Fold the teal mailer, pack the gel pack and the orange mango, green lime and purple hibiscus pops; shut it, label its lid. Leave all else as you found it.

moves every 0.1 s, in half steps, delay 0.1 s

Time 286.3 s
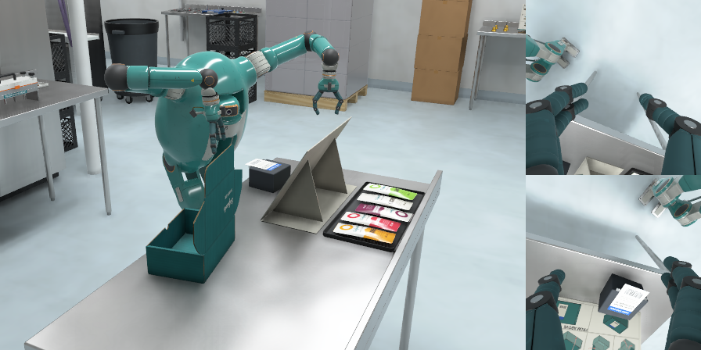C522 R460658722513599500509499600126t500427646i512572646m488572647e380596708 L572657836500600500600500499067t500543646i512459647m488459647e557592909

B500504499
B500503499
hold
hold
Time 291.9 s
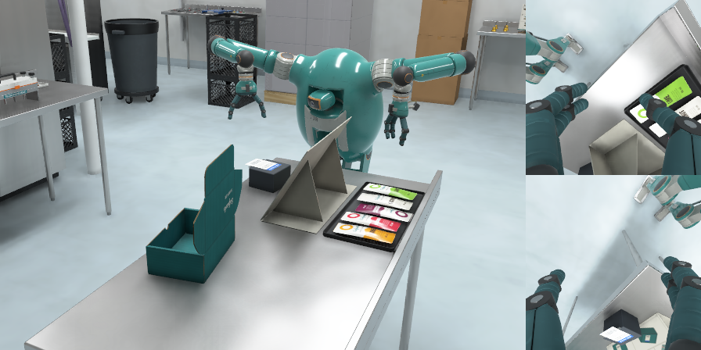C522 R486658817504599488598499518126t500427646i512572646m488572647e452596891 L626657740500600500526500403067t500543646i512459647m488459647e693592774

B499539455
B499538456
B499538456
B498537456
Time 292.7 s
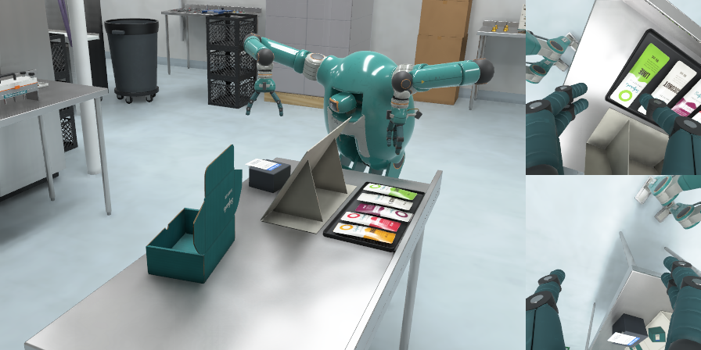C522 R505658828500599487600499492126t500427646i512572646m488572647e491596908 L620657716500600500499500400067t500543646i512459647m488459647e692592732

B499533462
B499533463
B498532463
B498530464
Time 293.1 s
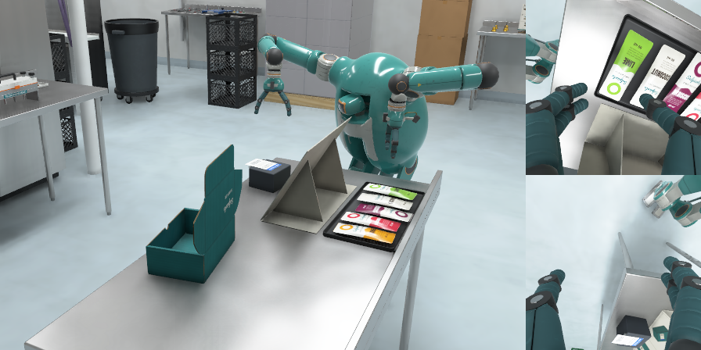C522 R514658831499599487598499480126t500427646i512572646m488572647e510596912 L615657706500600500487500401067t500543646i512459647m488459647e689592713

B499529466
B499529467
B499528468
B499526469
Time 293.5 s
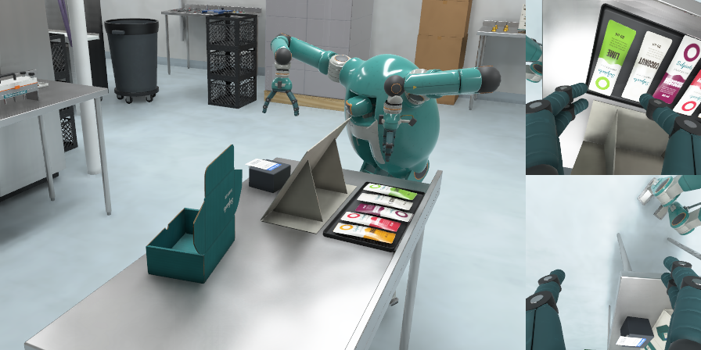C522 R522658832497599487595499470126t500427646i512572646m488572647e527596914 L609657698500600500477500403067t500543646i512459647m488459647e684592697

B499524471
B499523472
B499523474
B499522475
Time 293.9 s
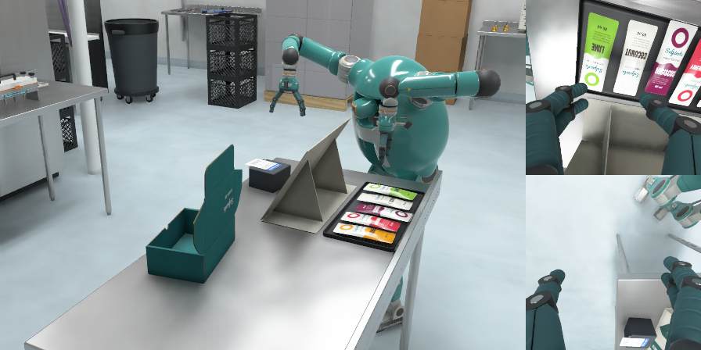C522 R529658833496599488592499461126t500427646i512572646m488572647e541596915 L604657692500600500468500405067t500543646i512459647m488459647e678592684

B499520477
B499518478
B499517480
B499516482
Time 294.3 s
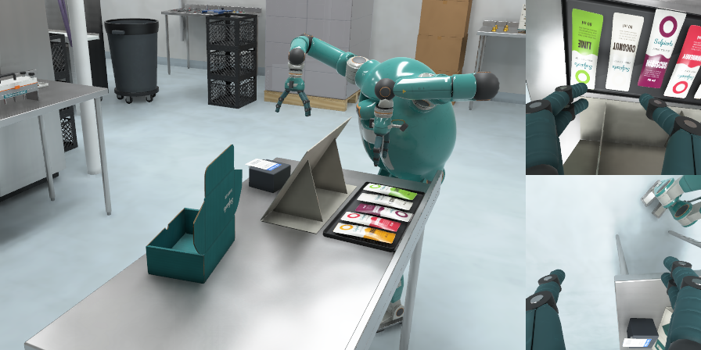C522 R535658833495599488589499455126t500427646i512572646m488572647e553596914 L599657687500600500461500408067t500543646i512459647m488459647e673592674

B499515483
B499513484
B499512486
B499510488
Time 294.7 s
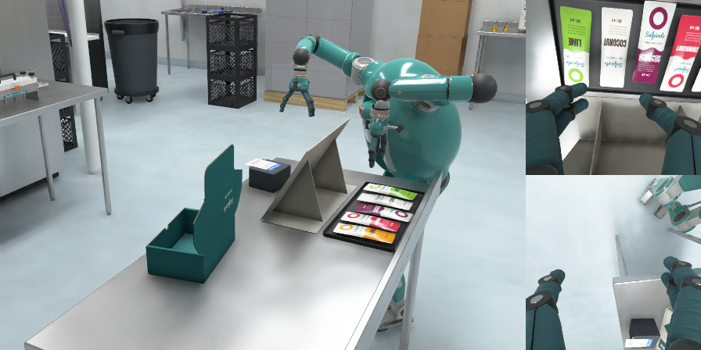C522 R539658833495599488587499450126t500427646i512572646m488572647e561596912 L596657684500600500457500410067t500543646i512459647m488459647e668592667

B499509490
B500507492
B500506493
B500504495
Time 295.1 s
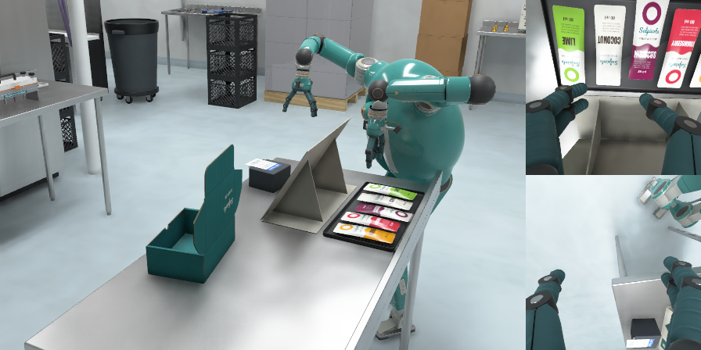C522 R542658833494599489585499447126t500427646i512572646m488572647e567596912 L594657682500600500454500411067t500543646i512459647m488459647e666592663

B500503497
B500502498
hold
hold
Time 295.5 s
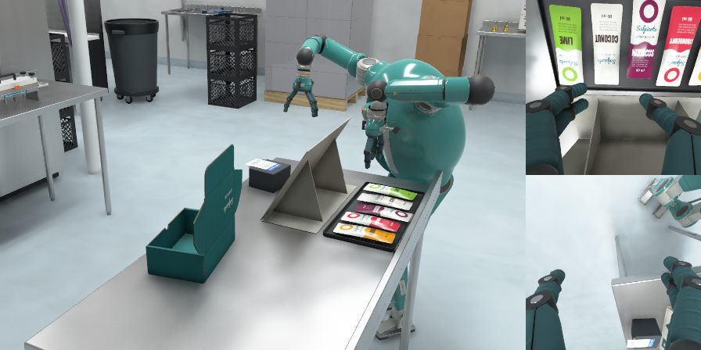C522 R543658833494599489584499446126t500427646i512572646m488572647e568596911 L593657681500600500453500412067t500543646i512459647m488459647e664592661

hold
L498512459500498500500
L494524417
L494530400500496500500
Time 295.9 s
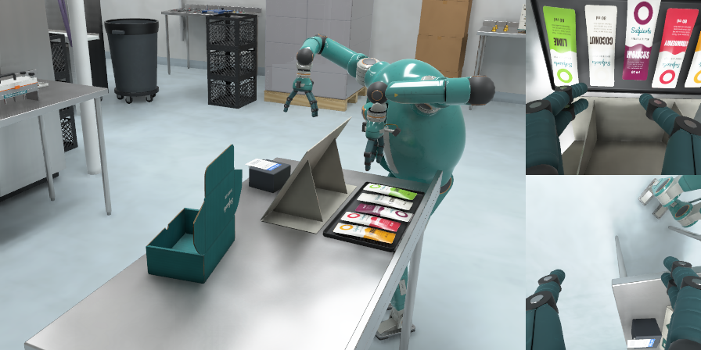C522 R543658833494599489584499446126t500427646i512572646m488572647e568596911 L592659675500600500453500412067t500543646i512459647m488459647e665593661

L494528400
L494528400500496500500
L491528401497496501500
L493528402497496501500
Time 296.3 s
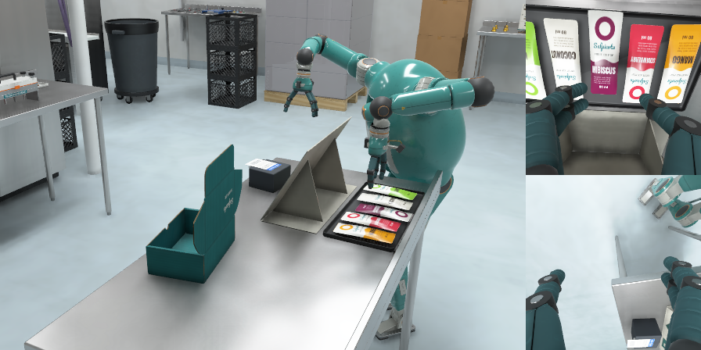C522 R543658833494599489584499446126t500427646i512572646m488572647e568596911 L591665653500600501456501410067t500543646i512459647m488459647e664593661

L493528402498496499500
L493528402500496500500
L493528402499496502500
L493528402497496501500
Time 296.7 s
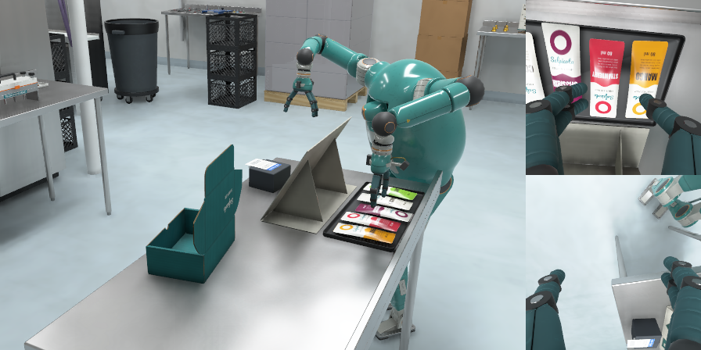C522 R543658833494599489584499446126t500427646i512572646m488572647e568596911 L589671634501600501458501409067t500543646i512459647m488459647e656593660

L493524408
L495514443497498501500
L497504480
hold
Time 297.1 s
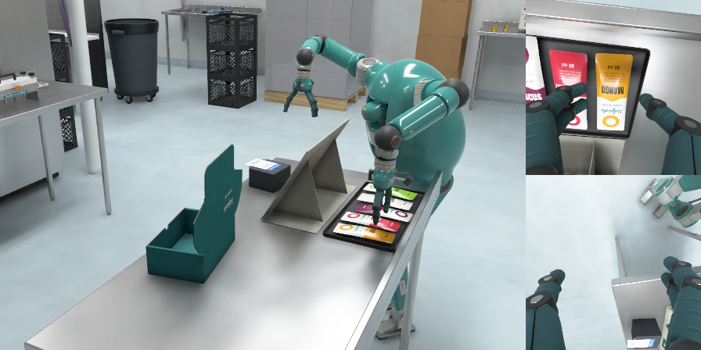C522 R543658833494599489584499446126t500427646i512572646m488572647e568596911 L588676616500600500460500408067t500543646i512459647m488459647e645595660

hold
L500532500
L500562500
L502564501
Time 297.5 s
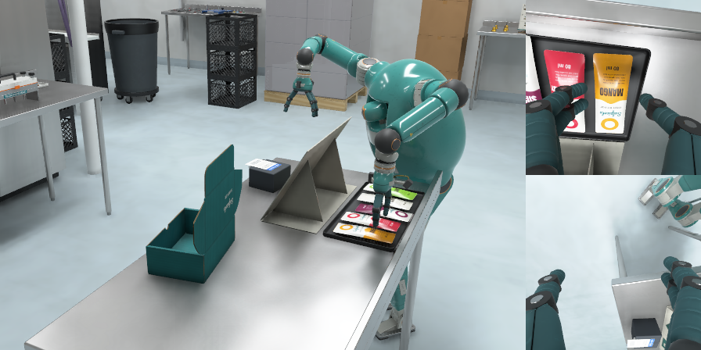C522 R543658833494599489584499446126t500427646i512572646m488572647e568596911 L588678616500600500460500408067t500543646i512459647m488459647e645596659

L500548500
L500534500
L499526497
L499522497
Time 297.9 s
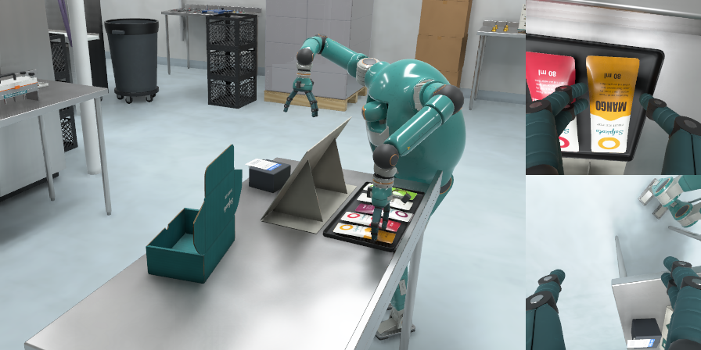C522 R543658833494599489584499446126t500427646i512572646m488572647e568596911 L588690616500600500460500408067t500543646i512459647m488459647e641600659

L499518497
L501510498
hold
hold
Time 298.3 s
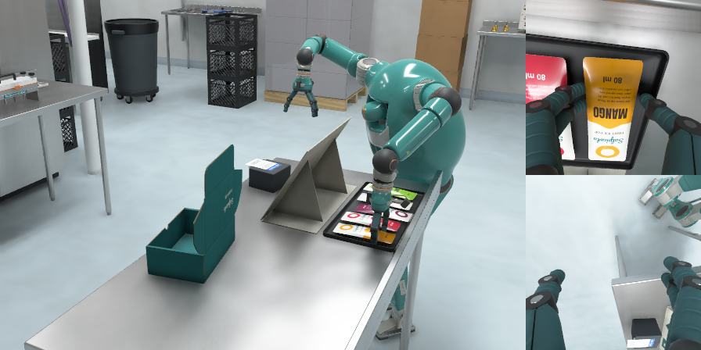C522 R543658833494599489584499446126t500427646i512572646m488572647e568596911 L588693616500600500460500408067t500543646i512459647m488459647e640601659

Lt500495500i500505500m500505500
hold
Lt500495500i500505500m500505500
Lt500495500i500505500m500505500
Lt500495500i500505500m500501500
Lt500500499i500505500
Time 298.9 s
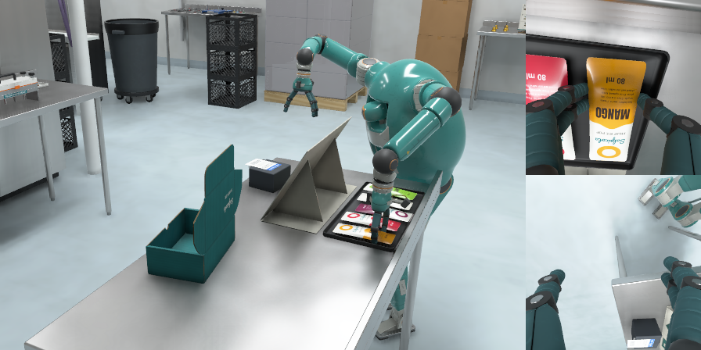C522 R543658833494599489584499446126t500427646i512572646m488572647e568596911 L588693616500600500460500408058t500538646i512463647m488463647e640601659

Lt500498500i500501500m500502500
Lt500494499i500503499m500505499
Lt500490499i500505499m500507499
Lt500490498i500507499m500508499
hold
Li500508499m500508499
Le506506496
Re499504502 Le510514495
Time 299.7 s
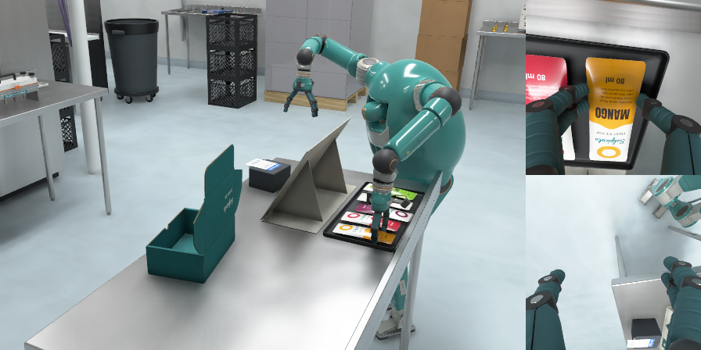C522 R543658833494599489584499446126t500427646i512572646m488572647e568596911 L588693616500600500460500408056t500536645i512464646m488463647e640601659

Le512520496
Re500498500 L500500500500500500500e512518496
Le515524495
Le515522495
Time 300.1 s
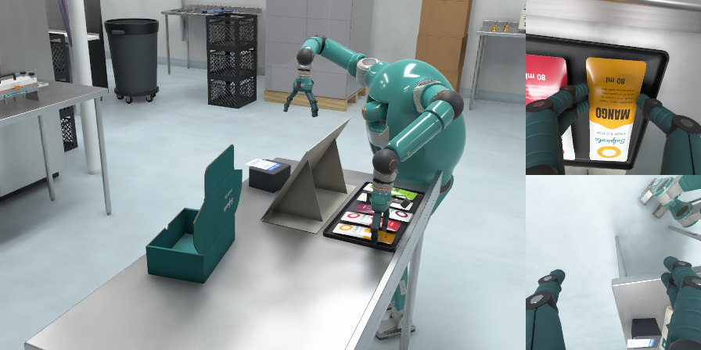C522 R543658833494599489584499446126t500427646i512572646m488572647e568596911 L588693616500600500460500408055t500537645i512464646m488464646e642605658

Re502496501
Re503490499 Le510516497
Le512522496
Le510520497
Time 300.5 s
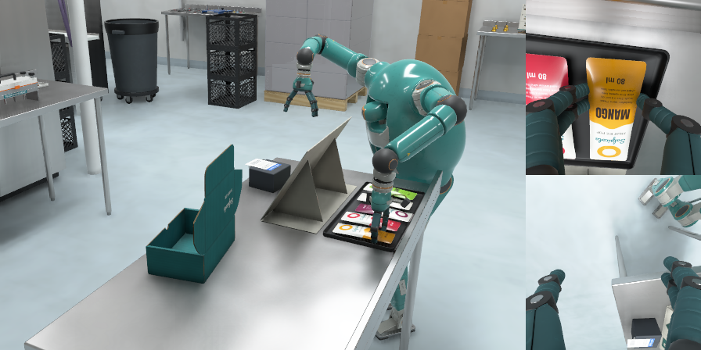C522 R543658833494599489584499446126t500427646i512572646m488572647e569596911 L588693616500600500460500408055t500537645i512464646m488464646e645608657

Le510520497
Le510520497
Le508524496
Le509518499
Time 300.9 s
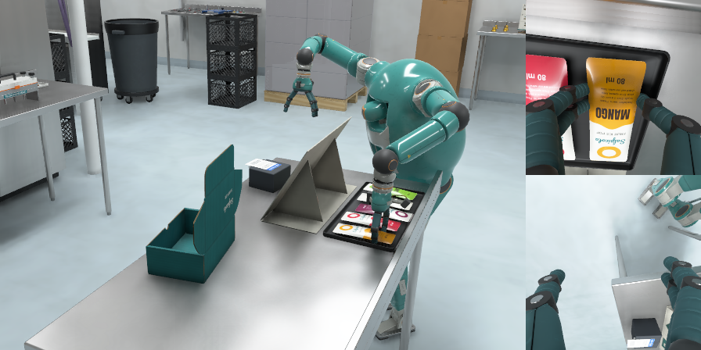C522 R543658833495599489584499446126t500427646i512572646m488572647e568596911 L588693616500600500460500408055t500537645i512464646m488464646e647613656

Le507520498
Le507524498
Le507526498
Le506524500
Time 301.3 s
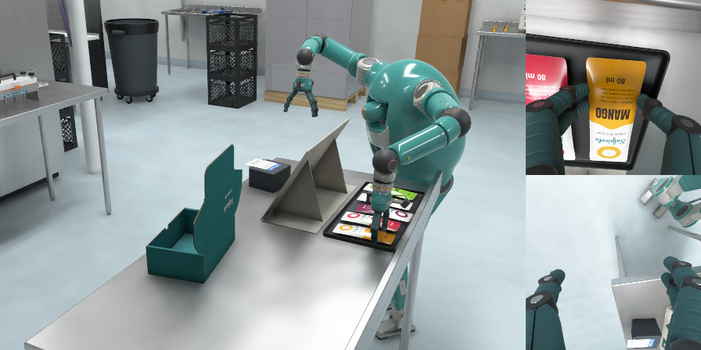C522 R543658833495599489584499446126t500427646i512572646m488572647e568596911 L588693616500600500460500408055t500537645i512464646m488464646e649618656

Le506528500
Le504530499
Le504534501
Le503534503
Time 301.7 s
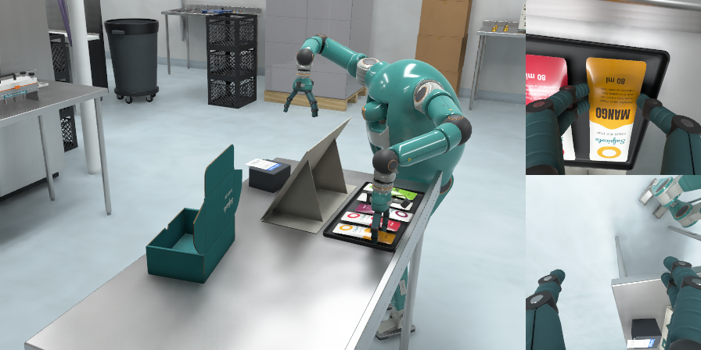C522 R543658833495599489584499446126t500427646i512572646m488572647e568596911 L588693616500600500460500408055t500537645i512465646m488464646e650624656

Le501538504
Le499538504
L500488500
L500470500
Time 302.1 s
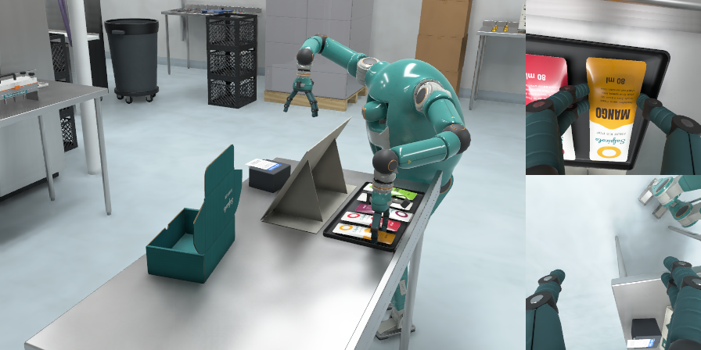C522 R543658833494599489584499446126t500427646i512572646m488572647e568596911 L588693616500600500460500408055t500537645i512464646m488464646e651631657

L500444500
L501428504
L509424516
L519438537
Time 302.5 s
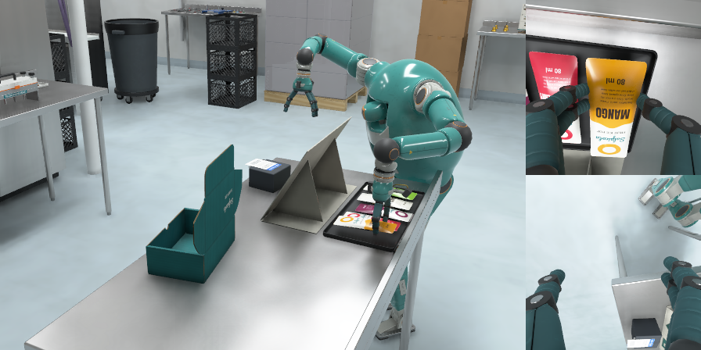C522 R543658833494599489584499446126t500427646i512572646m488572647e568596911 L588683616500600500460500408055t500537645i512464646m488464646e651627656

L529460555e555466501
L536478566e563458504
L538488571e564462506
L537494579e559494507
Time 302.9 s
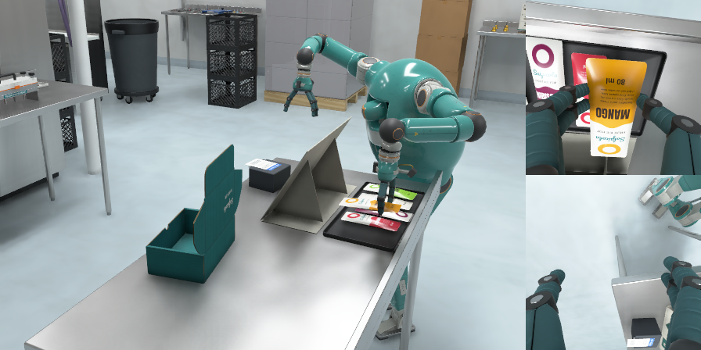C522 R543657833494599489584499446126t500427646i512572646m488572647e569595911 L593673625500600499460499408055t500537645i512464646m488464646e663618656

L538488582e557516508
L543494586e554532509
L546486589
L551488593
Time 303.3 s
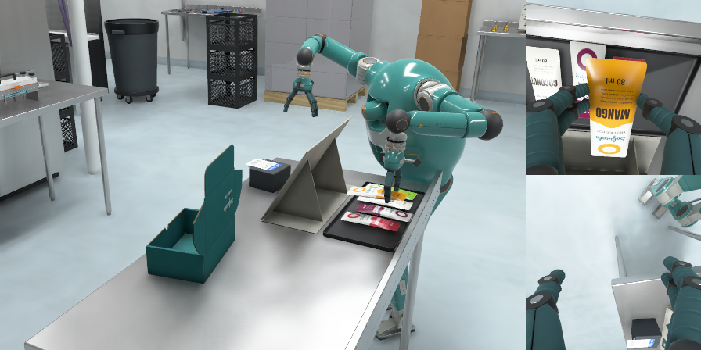C522 R543658833495599489584499446126t500427646i512572646m488572647e568595911 L601671642500600500460499408055t500537645i512464646m488464646e676620658

L551486595e552512515
L548490596e544498514
L545488597e535490510
L540486600e524490509
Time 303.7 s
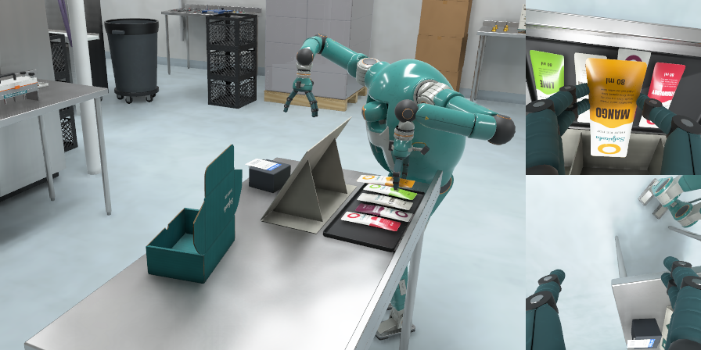C522 R543658833494599489584499446126t500427646i512572646m488572647e568596911 L612669663499600499460499408055t500537645i512464646m488464646e687624662

Re501496498 L536488600e517476506
L524490581503500499500
L513494552
L504494529e500478500
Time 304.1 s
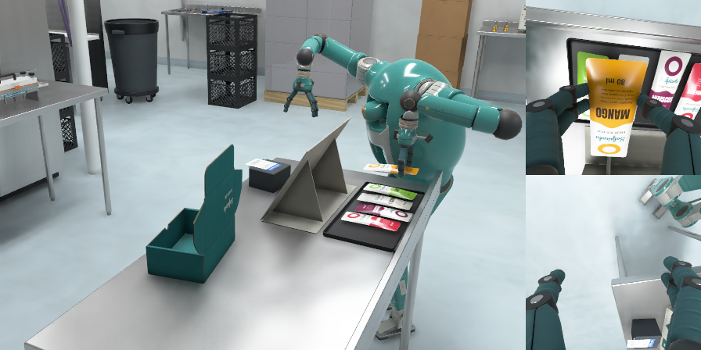C522 R543658833494599489584499446126t500427646i512572646m488572647e568595911 L621666684500600499460499408055t500537645i512464646m488464646e691620663

L502496524e503446503
L503496520e505428508
L502498513e506422513
L500500506e500444511
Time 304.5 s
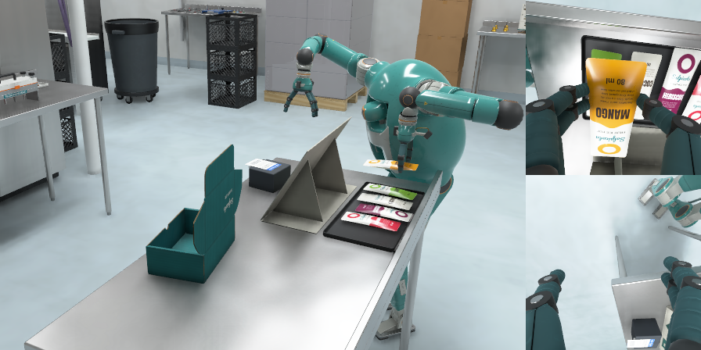C522 R543658833494599489584499446126t500427646i512572646m488572647e568595911 L622665691500600500460500408055t500537645i512464646m488464646e691610664

hold
hold
L500500500
hold
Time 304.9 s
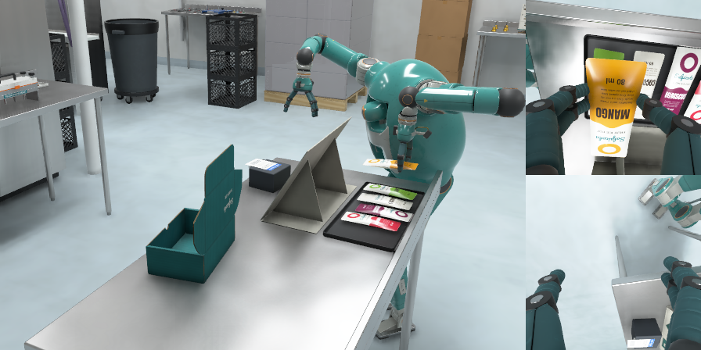C522 R543658833494599489584499446126t500427646i512572646m488572647e568595911 L622665692500600500460500408055t500537645i512464646m488464646e691603665

B501498502
B501495504
B502492506
B502490507
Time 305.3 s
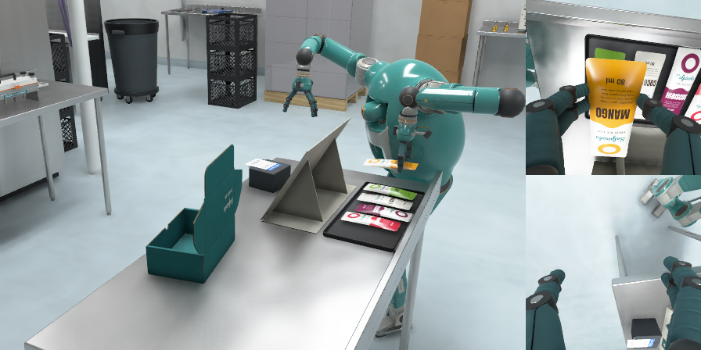C522 R542658833494599489585499447126t500427646i512572646m488572647e567595911 L622665693500600500461500408055t500537645i512464646m488464646e691603666

B503488509
B504486511
B504484513
B504482515
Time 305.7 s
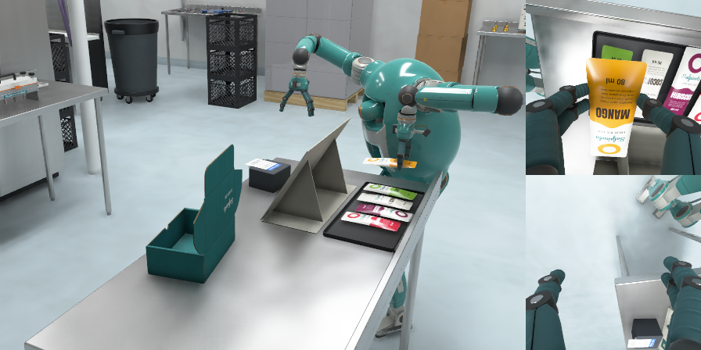C522 R538658835495599489586499449126t500427646i512572646m488572647e561595914 L622665697500600500464500407055t500537645i512464646m488464646e692603672

B505480516
B506478517
B507476519
B507474521
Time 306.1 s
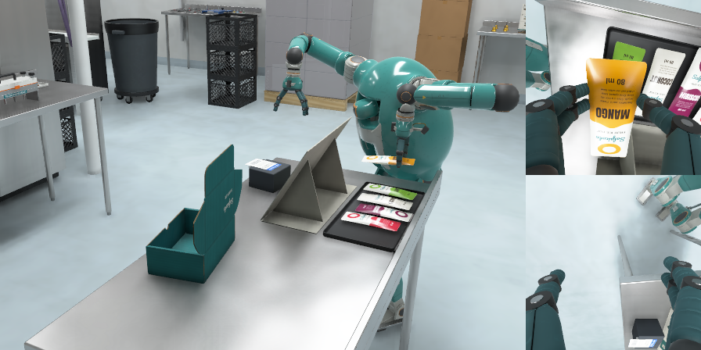C522 R531658837495599488589499454126t500427646i512572646m488572647e551595917 L622665704500600500468500405055t500537645i512464646m488464646e694603681

B507473522
B508471523
B508469524
B508468525
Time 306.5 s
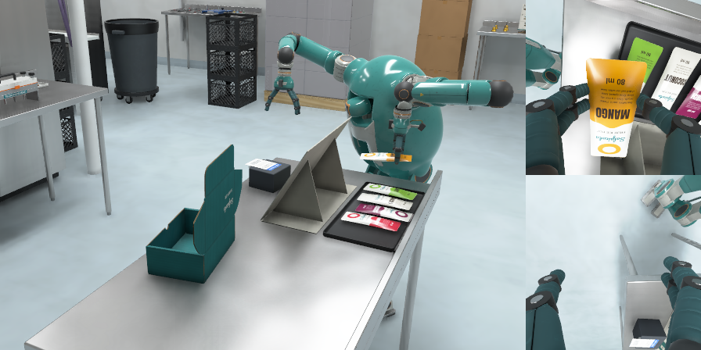C522 R522658840496599488592499460126t500427646i512572646m488572647e537595920 L622665713500600500475500403055t500537645i512464646m488464646e695603695

B509467526
B510466527
B510464529
B510463530
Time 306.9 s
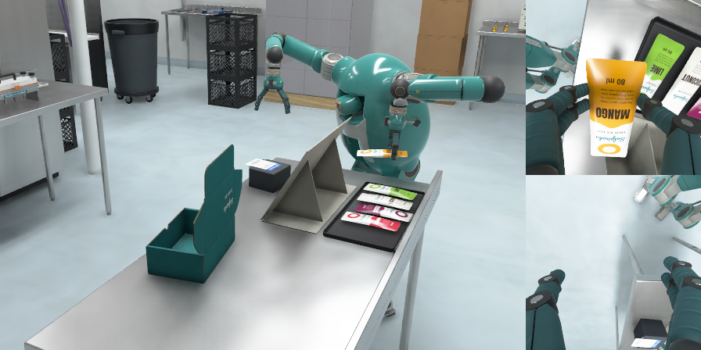C522 R512658842497599488594499466126t500427646i512572646m488572647e520595923 L621665722500600500482500402055t500537645i512464646m488464646e694603711

B510462530
B510462530
B511461530
B511461531
